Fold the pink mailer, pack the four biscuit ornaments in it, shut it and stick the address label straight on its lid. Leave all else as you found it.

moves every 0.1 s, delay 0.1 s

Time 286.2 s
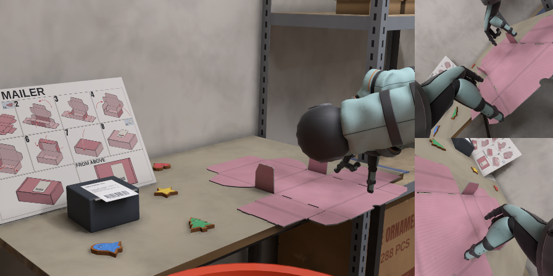C514 R582593589499600500404499529055t512493604i513585605m505537563e676540594 L581593536484597519563525426054t513507604i512416605m505464562e546550461

hold
hold
hold
L502498498
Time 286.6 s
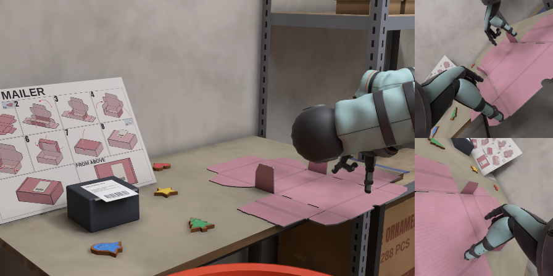C514 R581594589500600500404500529055t512493604i513585605m505537563e676539594 L580594537484597519563524426054t513507604i512416605m505464562e546550461

hold
hold
Lm500500501
Lt500501500i502498500m500499510
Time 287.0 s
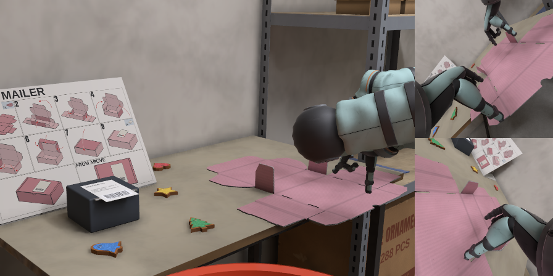C514 R581594589500600500404500529055t512493604i513585605m505537563e676539594 L580594537484597519563524426054t513507604i512416605m505464562e546550461

Lt500502499i503496499m499489528
Lt500503499i504496499m498463539
Lt500503499i504497499m499452531
Lm500463514
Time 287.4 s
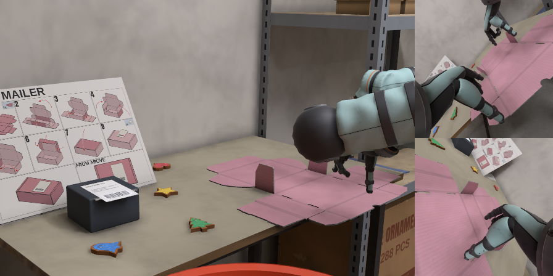C514 R581594589500600500404500529055t512493604i513585605m505537563e676539594 L580594537484597519563524426069t513509604i516412605m504443599e546550461

Lm500479502
R501498499 Li500499500m500490499
hold
hold
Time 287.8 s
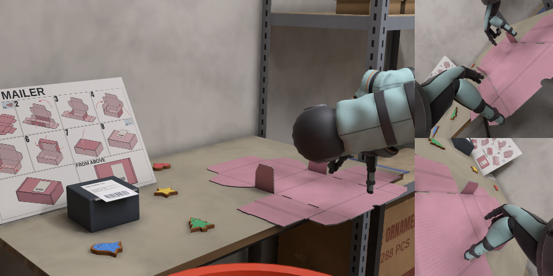C514 R581594589500600500404500529055t512493604i513585605m505537563e676539594 L580594537484597519563524426081t513511603i518410604m504412605e546550461

Rt500499500i502501500m499501509
Rt500498499i503503500m498512529
Rt500497499i504504499m498531539
Ri504503500m499548531
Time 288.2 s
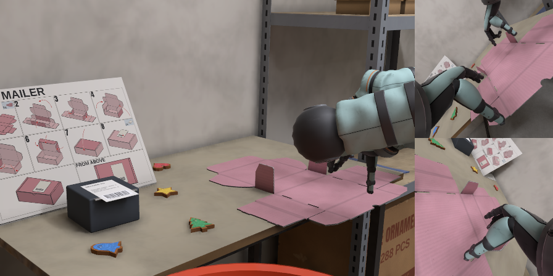C514 R581594589500600500404500529059t512492604i515588604m504541583e676539594 L580594537484597519563524426081t513511603i518411604m504410605e546550461

Ri502501500m500537514
Rm500522502
Rm500511499
hold
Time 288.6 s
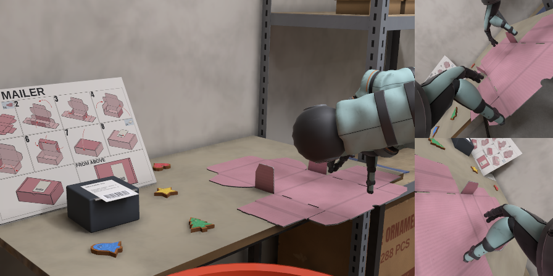C514 R581594589500600500404500529081t512490603i518589604m503585606e676539594 L580594537484597519563524426081t513511603i518411604m504410605e546550461

Rt501499500
hold
R500500499500497500500t501500500i500499500m500499500 L502500499t500497501i500503501m500503500
R498504498500490500500t500501500m500499500 L503503500502500501500
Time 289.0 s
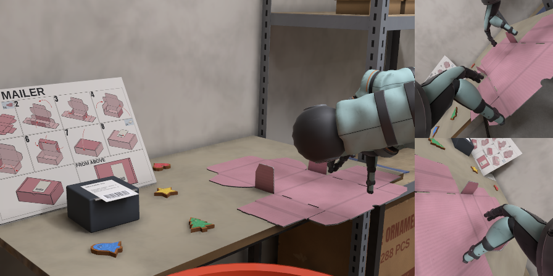C514 R581594589500600500404500529081t513489603i518590604m503590605e676539594 L580594537484597519563524426081t513511603i518411604m504410605e546550461

R496507498500484500500i500499500 L504506500503501502500t500495501i500504501m500504500
R495507498500482500500 L504508500503501503500t500493502i500503501m500501500
R495507497500481501500t500501500m500499500 L504508500503501503500t500498500i500501500m500501500
R496508497500481501500 L505508500503501502500t500496500i500504500m500502500
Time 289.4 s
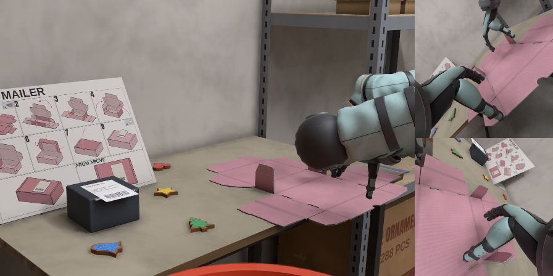C514 R579597589500600500400500505081t513490603i518588604m503589605e675541594 L581597537481596523561529427078t513505605i518415606m504414605e547553461

R496508497500482500500t500501501i500499501m500498500 L505508500503501502500t500485502i500509502m500506501
R496507498501482500500 L505508500502500503500t500498500i500502500m500504500
R496507497501481500500t500501501i500498501 L504508500502500503500t500499499i500502499m500505500
R496508497500481500500m500499500 L504508500503501502500i500499499m500504500
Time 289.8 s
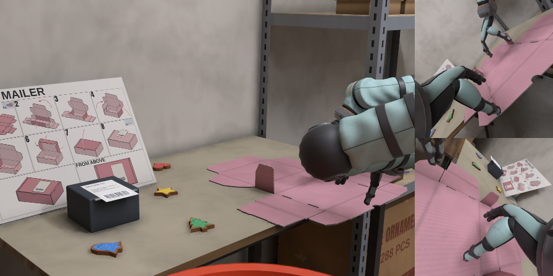C514 R577602588500600500403500476081t513491604i518587605m503587605e672546591 L583601538478594526560534427065t513497606i518421606m504419605e549558461

R496508498500482500500t500502500i500498500m500499500 L504508499503501502500t500500499i500502499m500505500e502503502
R495508498501482500500i500499500m500499500 L505508500503501502500t500496500i500504500m500505500
R496510498501484500500 L505510502503501502500t500495500m500505500
R498514498500490500500 L504515504503500503500t500495500i500505500m500505500
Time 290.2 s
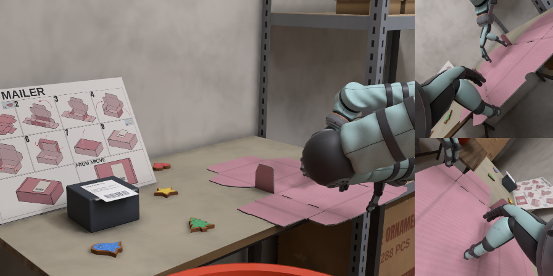C514 R575605587500600500412500453079t513493604i517585605m503586605e664550586 L584605538476592530558539428062t513498605i518423605m504424605e551560462

R500518498 L504519506504500503500t500496500m500505500
R501520499501499500500 L505522508504501503500t500496500i500504500m500505500e509510508
R502517499 L502517509503500503500t500496500i500504500m500505500e507505509
R502510500 L495506510t500496500i500504500e502498508
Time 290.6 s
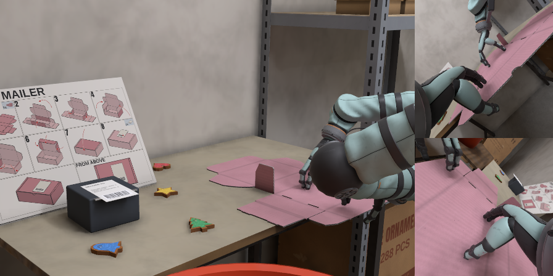C514 R573614587500600499417499444079t513493604i517585605m503586604e659554581 L586615542471589536555546430050t513492605i518429605m504431605e555566464

Rt500500501m500499502 L492496510t500496500i500505500m500503500
L492488507t500496500i500503500
L494483506498500498500t501485498i500509499m500506499
L494479507496500497500t502471492i500517496m500510497e491483504
